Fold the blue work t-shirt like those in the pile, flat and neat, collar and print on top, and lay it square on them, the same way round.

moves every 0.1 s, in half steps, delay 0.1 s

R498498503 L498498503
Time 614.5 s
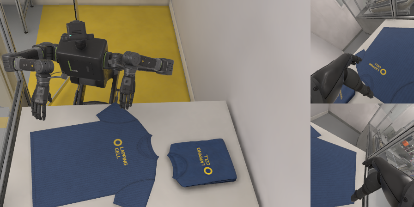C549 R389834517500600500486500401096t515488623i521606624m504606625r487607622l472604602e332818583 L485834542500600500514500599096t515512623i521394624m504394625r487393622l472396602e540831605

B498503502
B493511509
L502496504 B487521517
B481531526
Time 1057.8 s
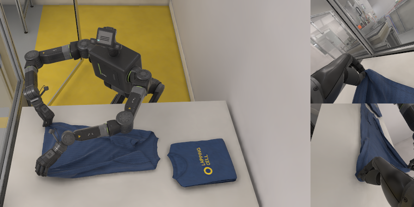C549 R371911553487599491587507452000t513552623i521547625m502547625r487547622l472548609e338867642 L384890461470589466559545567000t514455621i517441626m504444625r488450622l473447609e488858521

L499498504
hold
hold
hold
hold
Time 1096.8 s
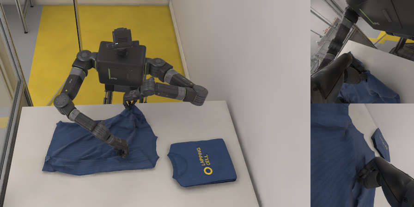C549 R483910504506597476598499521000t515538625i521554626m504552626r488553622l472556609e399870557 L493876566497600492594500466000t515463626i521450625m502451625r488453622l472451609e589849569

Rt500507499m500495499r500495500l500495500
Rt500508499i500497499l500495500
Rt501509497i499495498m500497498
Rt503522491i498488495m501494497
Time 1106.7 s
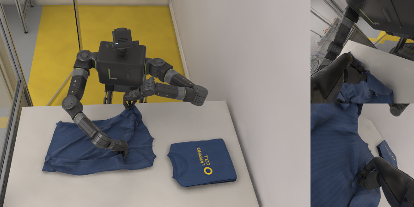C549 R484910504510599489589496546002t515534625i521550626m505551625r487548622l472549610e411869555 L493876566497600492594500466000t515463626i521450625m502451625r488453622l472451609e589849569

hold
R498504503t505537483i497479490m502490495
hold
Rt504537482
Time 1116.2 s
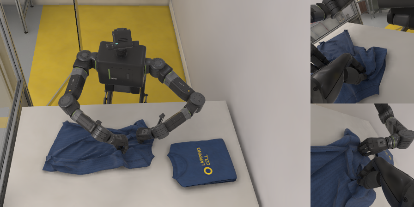C549 R483902507508599489591497541001t515533626i521548625m503549626r487547622l472549610e407867555 L515910535506597524597500476000t515463625i521450625m502452625r488453622l472451609e588865569

L517502510
L516502509
L516502509
L517502510
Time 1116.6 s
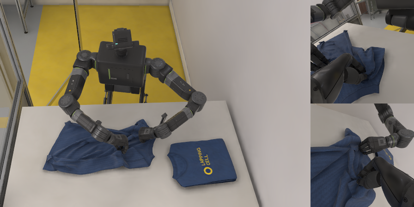C549 R483902507508599489591497541001t515532626i521549625m503549626r487547622l472549610e407867555 L518910536506597525597500476000t515463625i521450625m502452625r488453622l472451609e590865571

L517502510
L517502510
L517502510
L516502509
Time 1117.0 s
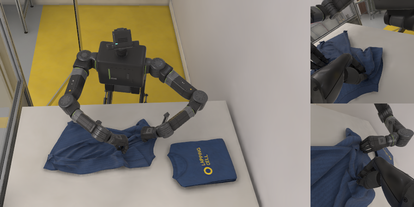C549 R483902507508599489591497541002t515532626i521549625m503549626r487547622l472549610e407867555 L522910538506597525597500476000t515463625i521450625m502452625r488453622l472451609e592865573

L514502508
L513504507
L508504506
L505504506
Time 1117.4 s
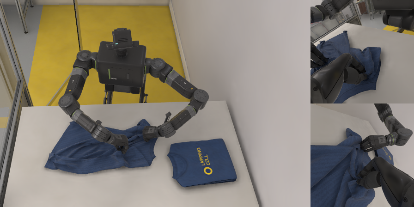C549 R483902507508599489591497541002t515532626i521549625m503549626r487547622l472549610e407867555 L524910538506597525597500476000t515463625i521450625m502452625r488453622l472451609e594865575

hold
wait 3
Rt501510498i499497499
Rt501509498 L502504504
hold
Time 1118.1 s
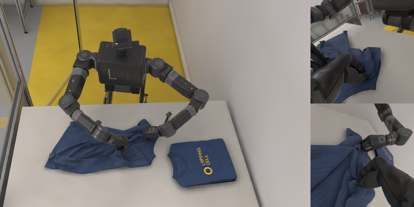C549 R483902507508599489591497541001t515533626i521549625m503549626r487547622l472549610e407867555 L524910539506597525597500476000t515463625i521450625m502452625r488453622l472451609e594865576

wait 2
R496494499
R492492497
R491492496
R491494496
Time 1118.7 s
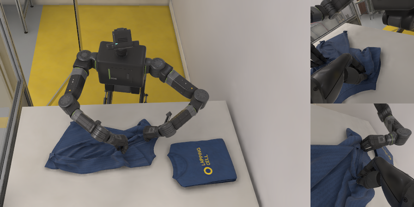C549 R483902507508599489591497541001t515533626i521550626m503549626r487547622l472549610e407866555 L525910539506597525597500476000t515463625i521450625m502452625r488453622l472451609e594865576

R491494496498502499500
R491492496
R490492497
R491492496
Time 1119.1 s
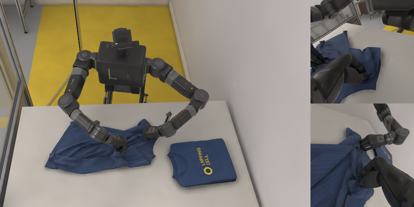C549 R481901506509599489591496540002t515533626i521550626m503549626r487547622l472549610e406866555 L525910539506597525597500476000t515463625i521450625m502452625r488453622l472451609e594865576

R491492496
R491492496
R491492496t500507498
R492494497 L500506503
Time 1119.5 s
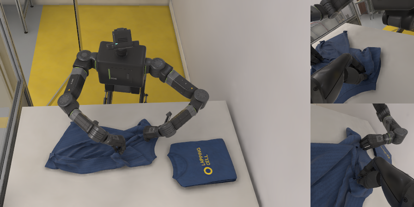C549 R480900505509599489591496540000t515534626i521549625m503549626r487547622l472549610e406865555 L525910539506597525597500476000t515463625i521450625m502452625r488453622l472451609e594865576

R492494497
R492494497 L500504503
hold
hold
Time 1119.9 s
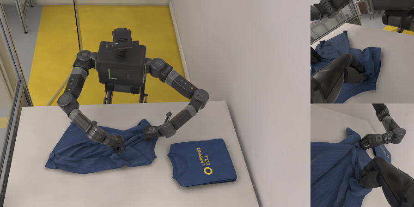C549 R478899503509599489591496540000t515534626i521549625m503549626r487547622l472549610e406865555 L525910539506597525597500476000t515463625i521450625m502452625r488453622l472451609e594865576

hold
R499502502500502500500t501510497i500495498
R500506500502504501500t502520493i499490496m501495497
R501512498505506504500t503531487i498484493m501492496
R502516497506508505500t505539481i497481490m501490494
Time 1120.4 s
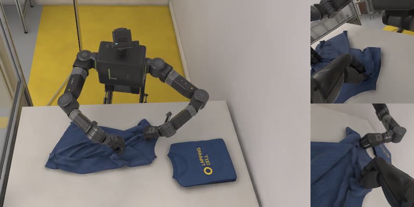C549 R478900503508599489592497539000t515534626i521548625m504549625r487547621l472549610e406865555 L525910539506597525597500476000t515463625i521450625m502452625r488453622l472451609e594865576

R502520497506510505500
R502522494508510506500
R502520494508510506500m503492496
R502518497506510505500
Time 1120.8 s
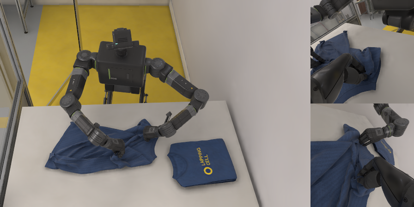C549 R479904502504600495594498533000t516537625i522550626m502547625r487547621l472549610e409866554 L525910539506597525597500476000t515463625i521450625m502452625r488453622l472451609e594865576

R501516498505508504500i496479490
R500514497505506504500
R501510498503506502500
R500506500503504502500
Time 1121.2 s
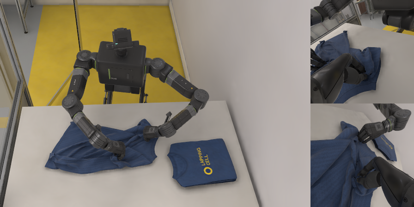C549 R479908501501600499596500528000t517536625i522550625m508548626r487547621l472549610e412867554 L525910539506597525597500476000t515463625i521450625m502452625r488453622l472451609e594865576

hold
R499500502
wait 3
R499500502
R499502502
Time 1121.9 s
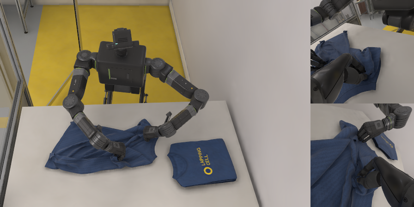C549 R480908501500600500596500526000t517536625i522550625m508548626r487547621l472549610e413867554 L525910539506597525597500476000t515463625i521450625m502452625r488453622l472451609e594865576

R499504502
hold
R499502502
R499502502
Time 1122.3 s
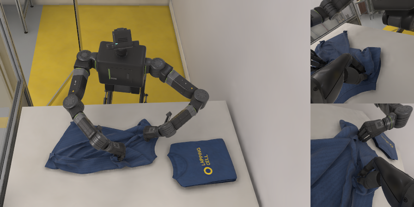C549 R480909501500600500596500526000t517536625i522550625m508548626r487547621l472549610e413867554 L525910539506597525597500476000t515463625i521450625m502452625r488453622l472451609e594865576

R499502502
R498502503
R498504503
hold
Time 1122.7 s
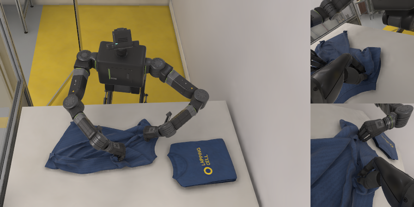C549 R480910501500600500596500526000t517536625i522550625m508548626r487547621l472549610e413867554 L525910539506597525597500476000t515463625i521450625m502452625r488453622l472451609e594865576

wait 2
R499502502
R499504502 L500498503
L500494503
L499490502
R496504502 L498486503
